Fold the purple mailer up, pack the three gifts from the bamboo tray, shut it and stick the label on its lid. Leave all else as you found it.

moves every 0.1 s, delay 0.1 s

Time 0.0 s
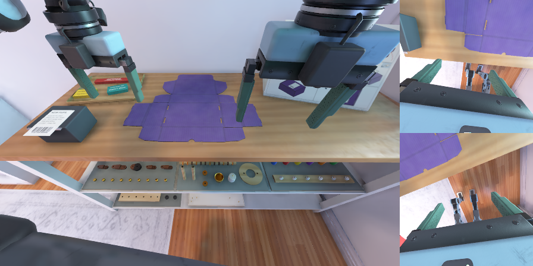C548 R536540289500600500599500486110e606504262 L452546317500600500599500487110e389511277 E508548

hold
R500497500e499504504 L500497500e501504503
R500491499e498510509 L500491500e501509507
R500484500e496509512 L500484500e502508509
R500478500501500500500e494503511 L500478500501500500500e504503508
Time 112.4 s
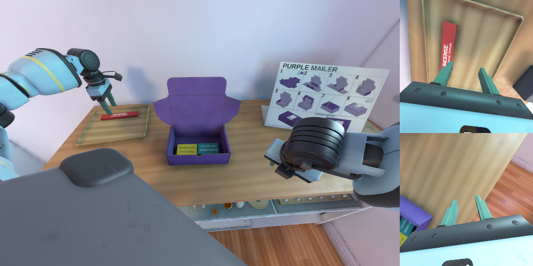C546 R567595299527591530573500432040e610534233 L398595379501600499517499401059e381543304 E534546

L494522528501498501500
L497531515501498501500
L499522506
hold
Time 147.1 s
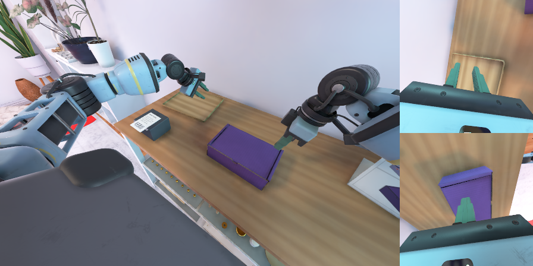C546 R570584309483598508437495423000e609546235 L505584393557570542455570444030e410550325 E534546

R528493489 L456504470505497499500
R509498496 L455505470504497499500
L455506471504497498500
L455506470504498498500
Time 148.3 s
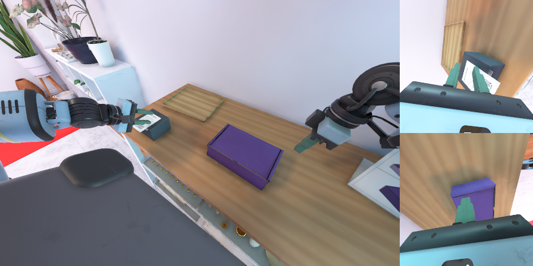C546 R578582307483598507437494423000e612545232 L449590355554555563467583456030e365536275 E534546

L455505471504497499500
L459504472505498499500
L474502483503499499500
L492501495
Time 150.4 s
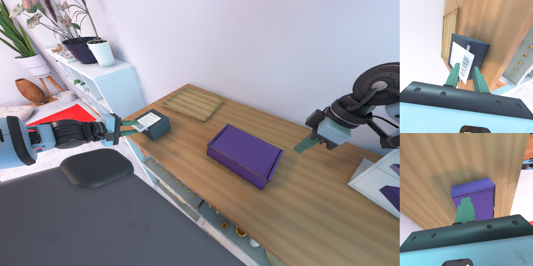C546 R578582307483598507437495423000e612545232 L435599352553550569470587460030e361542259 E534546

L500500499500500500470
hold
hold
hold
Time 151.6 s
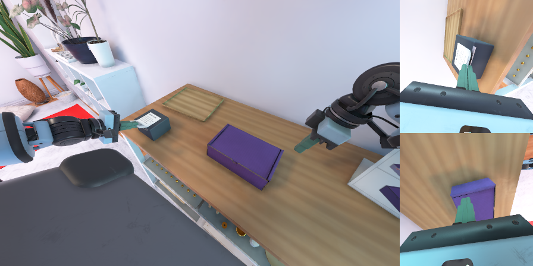C546 R577582307483598507437494423000e612545232 L436593352553550569470587461000e361536259 E534546

L499465497
L500462496
L511469502e505480502
L525481511
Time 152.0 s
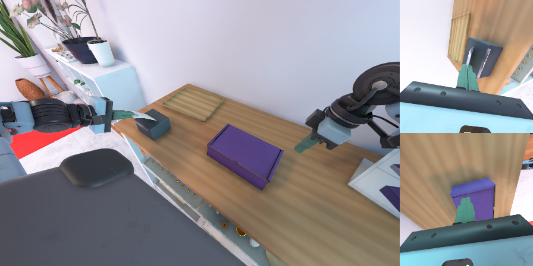C546 R577582307483598507437495423000e612545232 L436578352552550569470586460000e363521258 E534546

L539493522500501500500
L550500529500501500500
L556503526501501500500
L557502518501501500500
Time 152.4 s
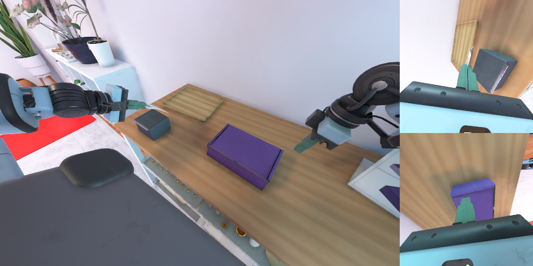C546 R578582307483598507437495423000e612545232 L455575361554550568469586460000e367535280 E534546

L558501504
L558501492
L558500482
L559500476
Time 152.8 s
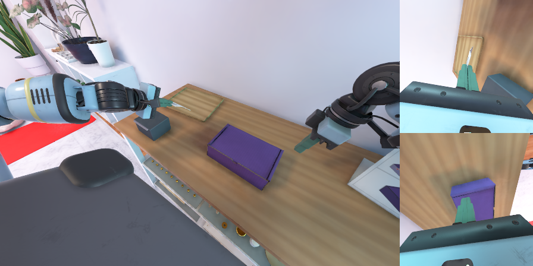C546 R577582307483598507437495423000e612545232 L477576363554550567469586461000e375542297 E534546

L557500473e546516545
L555500473e551515542
L552500472
L550503469
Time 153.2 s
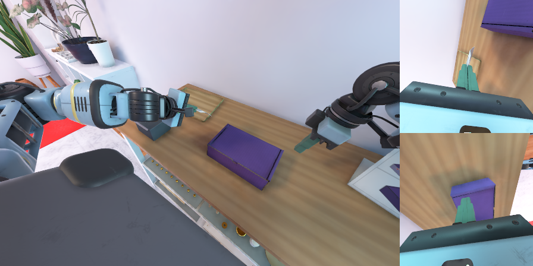C546 R577582307483598507437495423000e612545232 L504576350554550568469587461000e401551321 E534546

L547502467
L545502465
L543503465e565512515
L541503465e563508510
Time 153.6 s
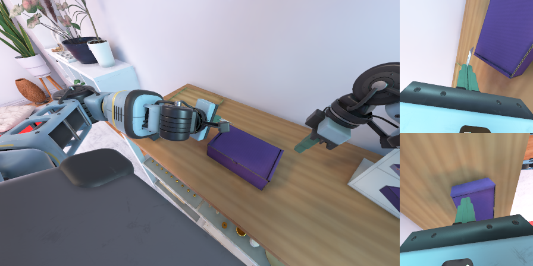C546 R577582307483598507437495423000e612545232 L523577338554550567468586461000e421557329 E534546

L541502465e563508505
L538502468e559508499
L524502480e536505498
L508501493500500499500
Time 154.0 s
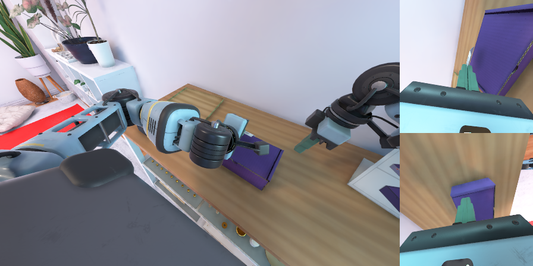C546 R577582307483598507437494423000e612545232 L540578323554550568468586461000e449561331 E534546

hold
hold
R489509518 L500512497
R479519535 L499524494
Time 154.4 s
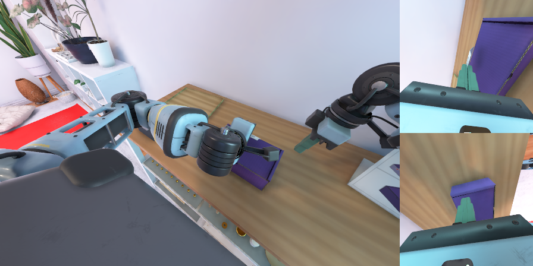C546 R577582307483598507437495423000e610545234 L542579321554550568469587461000e452562330 E534546

R473523541 L496529494
R472521539 L494527493
R470519533 L494525491
R467518528 L495523492e497510497
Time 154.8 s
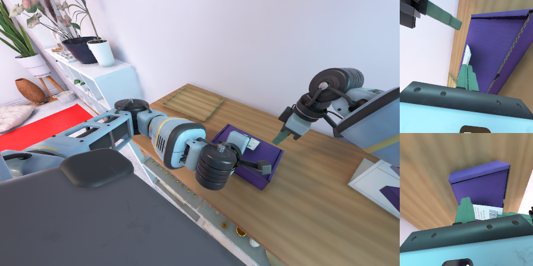C546 R567590322482598506437494423000e598547245 L541590318554550568469587461000e451568329 E534546

R465517524 L497514496
R467516520 L499505499
R479514512
R493512504
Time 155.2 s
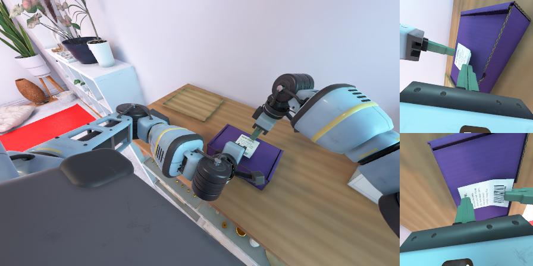C546 R552599333483598507437494422000e580549255 L540596316554550568469587461000e450571328 E534546

L500500500
hold
R501498500
R498494497
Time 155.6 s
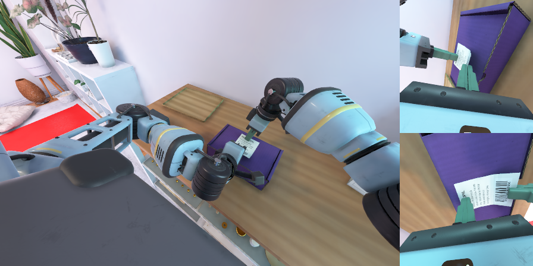C546 R551600334483598507437495422000e580550255 L540596316554550568469587461000e450571328 E534546

R489494486
R481498476
R486505481
R495509492 L500500500500500500510
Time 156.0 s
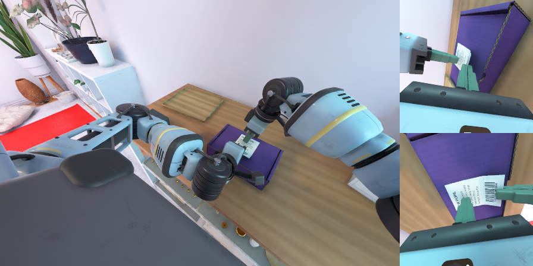C546 R546599327483598508437495422000e586551252 L539596316554550568469587461000e450571328 E534546

R499508499499499500500 L500499500
L499498499
L493496492
L486493488499500501512
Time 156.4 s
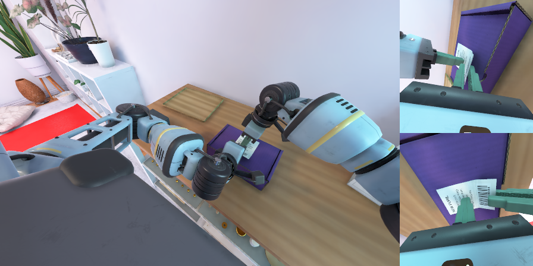C546 R545600326483598507438494422000e586552252 L539596316554550568469587461010e450571328 E534546

L475490501497500502500
R500502501 L466488521495500504500
R500497500 L464488534492500507500e443470506
R498493498 L467489538490500508500
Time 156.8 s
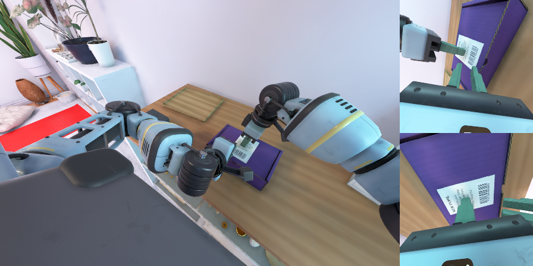C546 R545601326483598507438494422000e586552252 L527591319552556565465583456022e434564330 E534546

R489493486 L469489539489500509500
R481498475 L469489538489500509500
R485506481 L469489538489500509500
R494511493 L471490536489500509500
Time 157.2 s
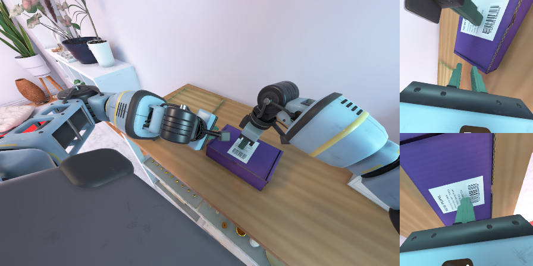C546 R540599320483598507438495422000e589553250 L514586336543572554455570444022e414553327 E534546

L482494523493500506500
L494498508
R501495500
R503487499500500500540
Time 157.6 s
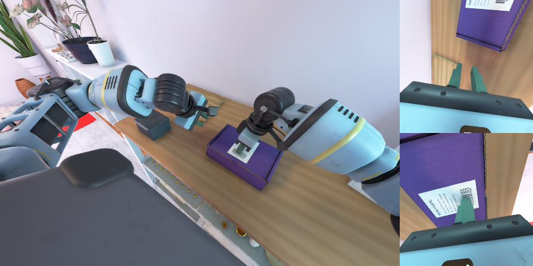C546 R539601319483598507438495422000e589553250 L507584344539579548451561438022e410550325 E534546

R516478491
R529475483
R537474478 L500500499
R537474478
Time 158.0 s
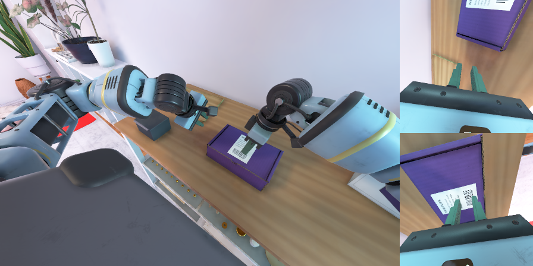C546 R548592314483598507438495422040e599549244 L507584344539579548451562438022e410550325 E534546

R536473478
R533476479
R522485487
hold
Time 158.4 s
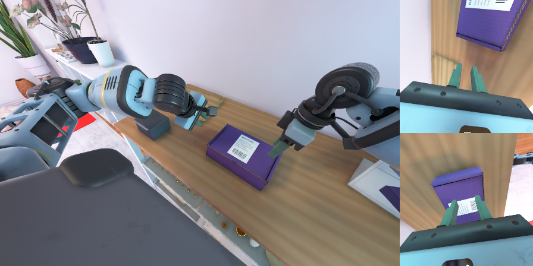C546 R563581305483598507438495422040e609545235 L507584344538579548451562438022e410550325 E534546

hold
hold
hold
hold
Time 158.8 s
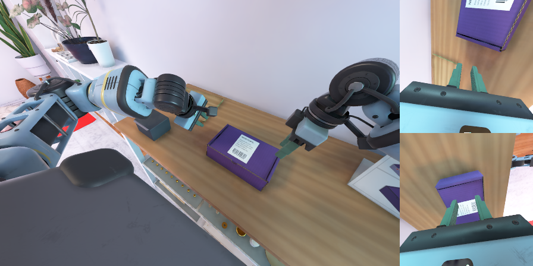C546 R563580305483598507438495422040e609545235 L507584344538579548451562438022e410550325 E534546

hold
hold
hold
hold
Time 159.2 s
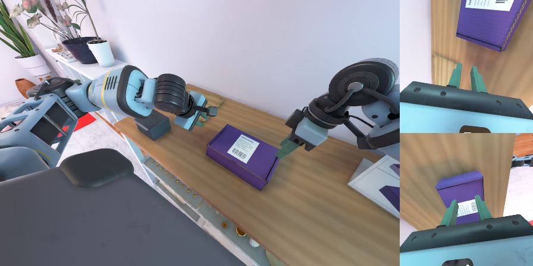C546 R563580305483598507438495422040e609545235 L507584344538579548451562438022e410550325 E534546

hold
hold
hold
hold
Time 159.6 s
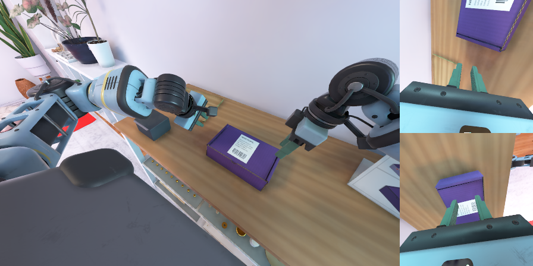C546 R563580305483598507438495422040e609545235 L507584344538579548451562438022e410550325 E534546

done
